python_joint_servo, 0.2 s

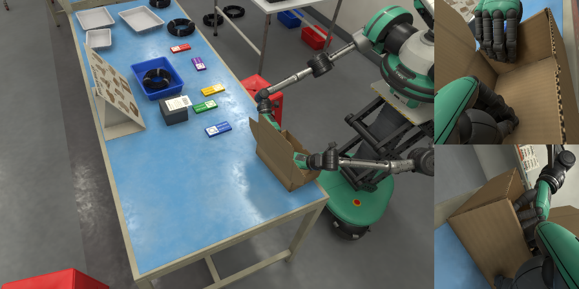R joints 54 17 -32 47 94 -69 -118, 631 -86 782, 42 37 -83, -28 92 27, 17, tips 14 32 124, 21 64 125, 4 63 124, -13 63 122, -27 63 109. L joints 50 24 -47 70 72 -49 -38, 604 51 766, 9 -16 -98, -53 83 -18, 0, tips 14 -47 122, 22 -50 125, 4 -47 123, -13 -51 122, -28 -53 109. Torso joints 235. Base. Camera 1191 617 1794, -26 -59 -76, -92 39 1
right.servo_j([0.940, 0.302, -0.565, 0.820, 1.645, -1.211, -2.059])
right.gripper.move(0.017)
right.move_thumb(0.014, 0.032, 0.124)
right.move_index(0.021, 0.064, 0.125)
right.move_middle(0.004, 0.063, 0.124)
right.move_ring(-0.013, 0.063, 0.122)
right.move_little(-0.027, 0.063, 0.109)
left.servo_j([0.871, 0.419, -0.825, 1.224, 1.251, -0.853, -0.663])
left.gripper.move(0.000)
left.move_thumb(0.014, -0.047, 0.122)
left.move_index(0.022, -0.050, 0.125)
left.move_middle(0.004, -0.047, 0.123)
left.move_ring(-0.013, -0.051, 0.122)
left.move_little(-0.028, -0.053, 0.109)
torso.move(0.235)
base.move(0.000, 0.000, 0.000)

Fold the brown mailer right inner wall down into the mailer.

right.servo_j([0.935, 0.338, -0.639, 0.902, 1.619, -1.169, -1.940])
right.gripper.move(0.004)
right.move_thumb(0.015, 0.034, 0.123)
right.move_index(0.021, 0.063, 0.125)
right.move_middle(0.003, 0.063, 0.124)
right.move_little(-0.027, 0.062, 0.109)
left.servo_j([0.866, 0.403, -0.835, 1.182, 1.246, -0.841, -0.688])
left.move_thumb(0.020, -0.075, 0.105)
left.move_index(0.019, -0.032, 0.116)
left.move_middle(0.005, -0.041, 0.120)
left.move_ring(-0.013, -0.052, 0.122)
base.move(0.000, 0.000, 0.001)
